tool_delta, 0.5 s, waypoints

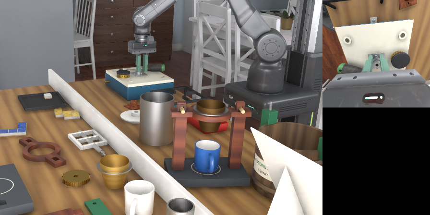R -63 520 1886, 0 100 0, -88 0 -48, 20. Base. Camera 1403, 1 34 94, 100 -4 0

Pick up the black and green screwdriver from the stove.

R494478468471493540507 B500500500
